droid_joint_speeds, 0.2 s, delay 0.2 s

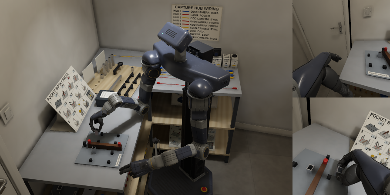R joints 20 20 -31 112 -17 -96 60, 504 -226 99, 24 15 -96, 64 -76 4, 15, tips 14 31 124, 23 60 126, 6 61 125, -10 43 56, -22 42 51. L joints 52 17 -36 105 56 -74 -8, 502 175 117, 15 -58 -80, -95 15 -28, 96, tips 15 12 123, 23 -106 124, 6 -106 125, -10 -40 66, -21 -39 60. Torso joints 557. Base. Camera 925 1011 1260, -44 -67 -60, -82 57 -5

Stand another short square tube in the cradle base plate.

[0.00, -0.08, -0.01, -0.07, -0.03, 0.14, 0.04, 0.99, 0.000, 0.000, 0.000, 0.000, 0.000, 0.000, 0.000, 0.000, 0.000, 0.000, 0.000, 0.000, 0.000, 0.000, 0.000, 0.00, 0.00, 0.00, -0.01, 0.00, 0.00, 0.00, 0.00, 0.000, 0.000, 0.000, 0.000, 0.000, 0.000, 0.000, 0.000, 0.000, 0.000, 0.000, 0.000, 0.000, 0.000, 0.000, 0.000, 0.000, 0.000, 0.00]
